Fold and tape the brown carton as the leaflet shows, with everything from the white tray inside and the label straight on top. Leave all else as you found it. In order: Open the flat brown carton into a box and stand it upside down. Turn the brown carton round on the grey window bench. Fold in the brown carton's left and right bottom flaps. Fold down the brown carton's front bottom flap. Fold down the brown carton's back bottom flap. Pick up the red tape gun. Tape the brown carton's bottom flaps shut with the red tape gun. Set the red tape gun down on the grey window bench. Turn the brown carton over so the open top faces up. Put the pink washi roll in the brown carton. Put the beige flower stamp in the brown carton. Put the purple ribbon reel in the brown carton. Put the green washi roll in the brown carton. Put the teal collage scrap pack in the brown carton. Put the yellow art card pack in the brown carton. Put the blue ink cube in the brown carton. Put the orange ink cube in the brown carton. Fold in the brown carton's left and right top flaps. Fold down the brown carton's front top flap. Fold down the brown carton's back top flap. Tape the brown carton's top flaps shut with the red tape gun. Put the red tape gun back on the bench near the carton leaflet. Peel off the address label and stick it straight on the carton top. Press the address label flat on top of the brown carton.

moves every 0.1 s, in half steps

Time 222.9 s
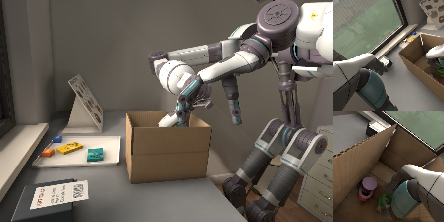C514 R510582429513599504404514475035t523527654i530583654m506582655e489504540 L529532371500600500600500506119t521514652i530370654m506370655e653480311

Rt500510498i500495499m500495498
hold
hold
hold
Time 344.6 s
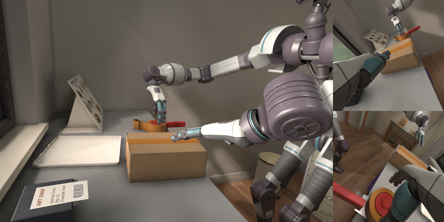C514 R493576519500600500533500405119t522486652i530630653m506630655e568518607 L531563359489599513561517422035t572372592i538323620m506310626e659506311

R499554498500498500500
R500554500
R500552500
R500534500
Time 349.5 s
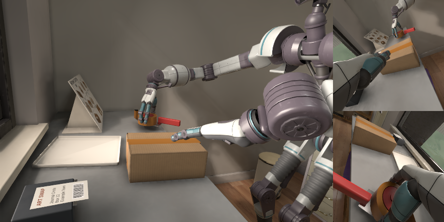C514 R479580528501600500462500408102t520497653i530623656m506618655e576515616 L531563359489599513561517422035t572372592i538323620m506310626e659506311

R476498518500536503500
R476496518498538501500
R478496517500538500500
R477496515501536502500
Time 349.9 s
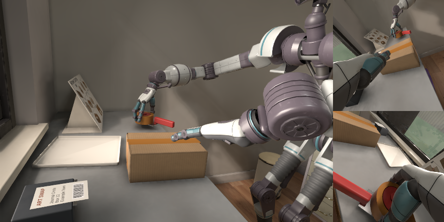C514 R473579532501600500438500422102t521497653i530623656m505618655e578513618 L531563359489599513561517422035t572372592i538323620m506310626e659506311

R477498515501536502500e502488506
R476498518501536502500
R476496518501536502500
R477498515500536500500
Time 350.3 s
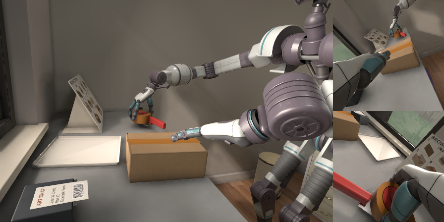C514 R468580536500600500419500441102t521497653i530623656m505618655e578512619 L531563359489599513561517422035t572372592i538323620m506310626e659506311

R477496515500538500500
R477496515501538502500
R477496515501536502500
R477498515501536502500
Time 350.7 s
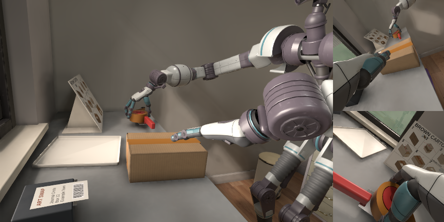C514 R464580539500600500408500462102t521497653i530623656m505618655e578513617 L531563359489599513561517422035t572372592i538323620m506310626e659506311

R478500517500536500500
R481502515500532500500
R484510512501526502500
R488518507503520500500
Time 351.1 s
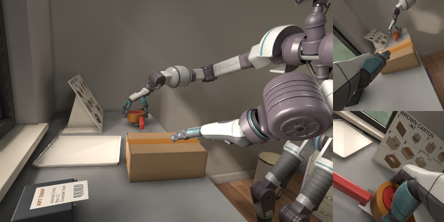C514 R459581542500600499401500486102t521497653i530623656m505618655e576517615 L531563359489599513561517422035t572372592i538323620m506310626e659505311

R494528505502512499500e494512489
R497532502500506500500e497510492
R501522502e500506497
R502508499e499502498
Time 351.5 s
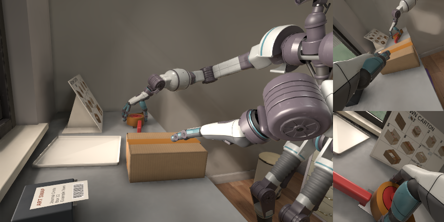C514 R458587543500600499400500491102t521497653i530623656m505618655e576519613 L531563359489599513561517422035t572372592i538323620m506310626e659505311

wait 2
R500502500t501524502i499488503m501492500
Rt500508501i500496501m500497500
Rt500499500i500499500m500501500
Ri500501500
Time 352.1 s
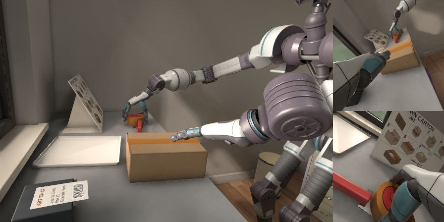C514 R458587543500600499400500490105t521495653i530624656m505618655e576519613 L531563359489599513561517422035t572372592i538323620m506310626e659505311

Rm500502500
Rt500502501m500502500
Rt500500501m500504500
Rt501494500i500503499m500509500
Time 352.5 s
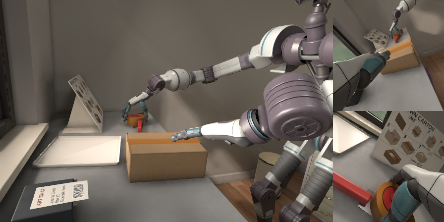C514 R458587543500600500400500490109t520492653i530624655m505620655e576519613 L531563359489599513561517422035t572372592i538323620m506310626e659505311

Rt501494499i500505499m500509500
Rt502495499i500506498
Rt501497499m501503499
hold
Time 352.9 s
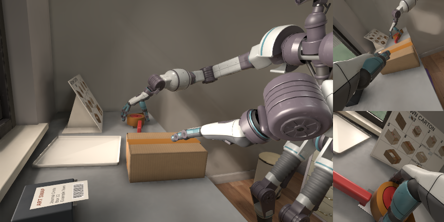C514 R458587543500600500400500490119t522484651i530630654m505630655e576519613 L531563359489599513561517422035t572372592i538323620m506310626e659505311

Rt500501500
hold
R500496500
R500478500
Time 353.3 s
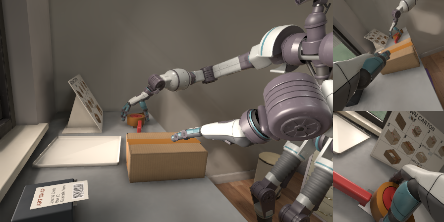C514 R458586543500600500400500490119t522486651i530630653m506630654e576519613 L531563359489599513561517422035t572372592i538323620m506310626e659505311

R500456500
R500442500t500501500
R500446500
R498466501
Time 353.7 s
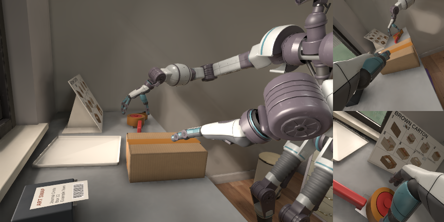C514 R458575543500600500400500490119t522487651i530630653m506630654e576516615 L531563359489599513561517422035t572372592i538323620m506310626e659505311

hold
hold
hold
hold
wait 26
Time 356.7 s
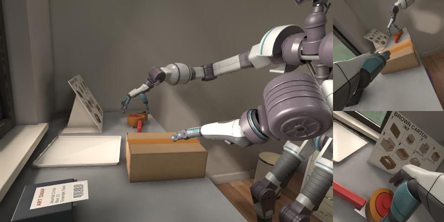C514 R458575543500600500400500490119t522487651i530630653m506630654e575515615 L531563359489599513561517422035t572372592i538323620m506310626e659505311

Re495484504
R499500498e489468506
Re489464506
Re489464506
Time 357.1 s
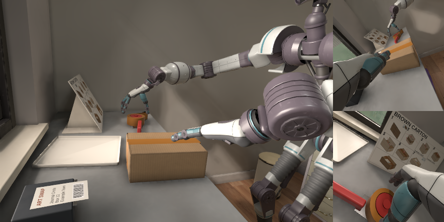C514 R458575543500600500400500491119t522487651i530630653m506630654e574510616 L531563359489599513561517422035t572372592i538323620m506310626e659505311

Re492464506
Re491466505
Re490464503
R500500500e491470502
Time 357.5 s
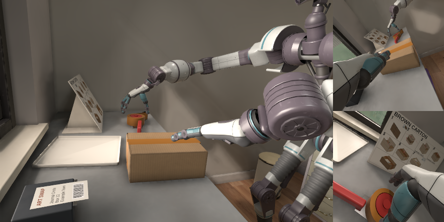C514 R458576543500600500400500491119t522487651i530630653m506630654e572503617 L531563359489599513561517422035t572372592i538323620m506310626e659505311

Re491472502
R500498500500498500500e490472500
Re494472502
Re492470499
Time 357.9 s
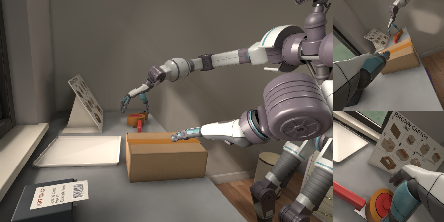C514 R458575543500600500401500490119t522487651i530630653m506630654e570497617 L531563359490599513561517422035t572372592i538323620m506310626e659505311

Re492472499
Re492474499
Re492474499
R500498500e490472497
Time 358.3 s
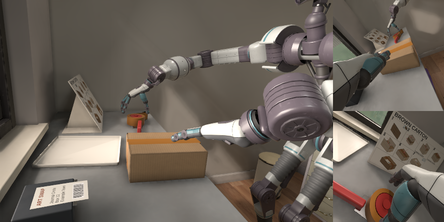C514 R458575543500600499401500490119t522487651i530630653m506630654e569491617 L531563359489599513561517422035t572372592i538323620m506310626e659506311

Re493476498
R500498500503500500500e492474496
Re492474496
R500500500500500500500e492474496
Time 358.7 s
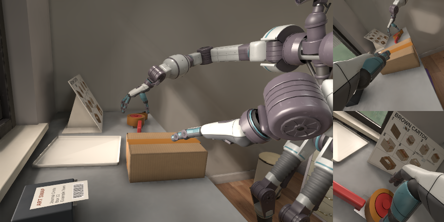C514 R458575543500600500400500490119t522487651i530630653m506630654e567486616 L531563359489599513561517422035t572372592i538323620m506310626e659505311

Re492472496
R498498501e491472495
Re490472493
Re490472493
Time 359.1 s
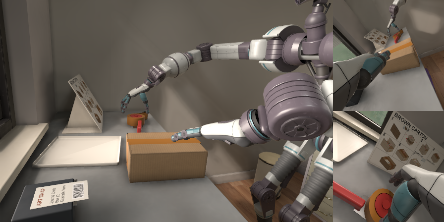C514 R458575543500600500400500490119t522487651i530630653m506630654e565480615 L531563359489599513561517422035t572372592i538323620m506310626e659505311

R500498500e488470491
Re492470493
R498496501e491476492
Re496484495
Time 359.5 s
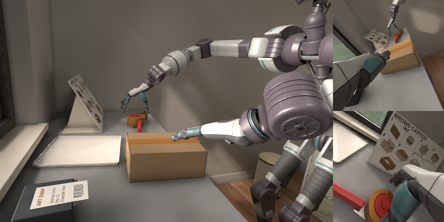C514 R458575542500600499400500490119t522487651i530630653m506630654e563474614 L531563359489599513561517422035t572372592i538323620m506310626e659505311

hold
hold
R503504500
hold
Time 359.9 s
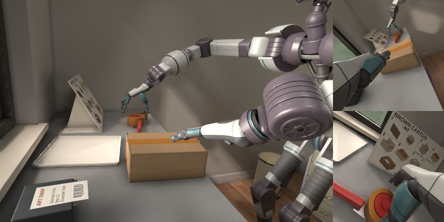C514 R458575543500600500400500490119t522487651i530630653m506630654e563473614 L531563359489599513561517422035t572372592i538323620m506310626e659505311

hold
hold
hold
R500478460500500503500t500509502i500495501m500497500 L509496478
R501456419500498507500t500513502i500491501m500494500 L517492459
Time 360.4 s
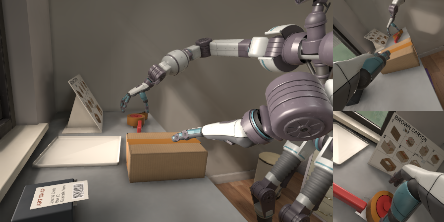C514 R458572538499600499400499490116t522491652i530627654m506629654e563473613 L532562356490599513561516422035t572372592i538323620m506310626e660505311

R502442398500496510500t500514501i500489501m500491500e471484472 L521490446
R504446396499496508500t500512500i500490500m500490500e468484469 L521492449
R502456398499498508500t499511500i500490500m500489500e462490461 L520492447
R501468396497498510500t499511500i500490500m500489500e460490455 L518488451
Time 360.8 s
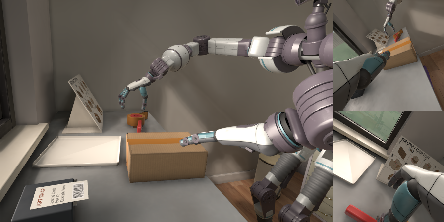C514 R458562516492600499401492488086t521507653i530612655m506616654e556470606 L536560345489599513561517422035t572372592i538323620m506310626e665503310

R501484393497496510500t500511500i500490500m500489500e457498450 L519490450
R500490389497496510500t500511500i500489500m500490500e452500441 L519490450500502500500e516486495
R505502388499496508500t500511500i500489500m500490500e451510437 L522496450
R499494384499496511500t500509500i500489500m500489500e452504431 L518484448
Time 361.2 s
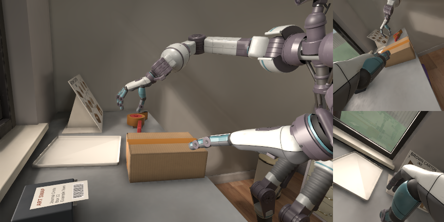C514 R458560493485599497402485486059t521521653i530599655m506602654e547470594 L541558335489598513560517422035t572372592i538323620m506310626e669500309

R505506388499496508500t500508500i500489500m500489500e452510424 L521494449
R502502388497496510500t500508500i500489500m500489500e456512426 L519492450
R502502388497496510500t500507500i500495500m500489500e459514423 L519490450
R503504389499496511500t500502500i500495500m500495500e459516418 L521494451
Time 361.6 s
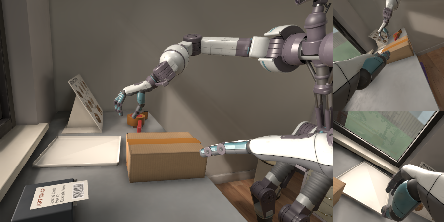C514 R459561469479598495404479483037t521530653i530588655m506588654e537473578 L545556325489598514560517422035t572372592i538323620m506310626e673499308

R502496388499498511500t500502500m500495500e463512415 L518488448500500500500
R505502388497498510500m500499500e466516413 L520494454
R502502388497496510500t501509498i500494498m500497499e470518412 L512494470
R500500389499496511500t500501500i500499500m500498500e473516410
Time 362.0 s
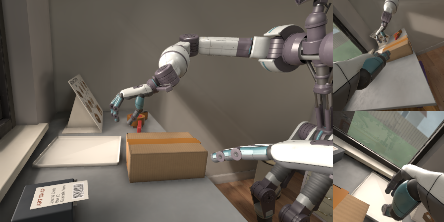C514 R459560445473596494406472482029t522534652i530582654m506585654e530475560 L549555317489598514560518422035t572372592i538323620m506310626e675497308

R502502388499496511500t500503500i500497500e477518407
R503502386499496511500t500497501i500502501m500500501e481518406 L498502501
R502500388499496511500e485518405
R502500388496496511500e489518400
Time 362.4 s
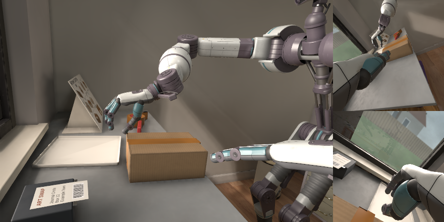C514 R459561421466594492409465480031t522533653i530583655m506585655e526479539 L548555317490599514560517422035t572372592i538323620m506310626e675497308

R503500389496498511500e494520401
R503500389499498511500e499522400
R503506389499496511500e503524399 L500500500
R503510389499496511500e508526398
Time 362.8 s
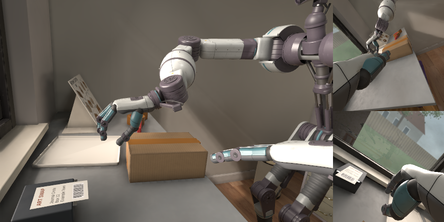C514 R459561398459591490412458478031t522532653i530584655m506585655e526483518 L548555317490599514560517422035t572372592i538323620m506310626e675497308

R503512389499496511500e514528396
R503518389497496510500e520534394
R502520390496496511500e527536394
R502522398496496511500e530536401
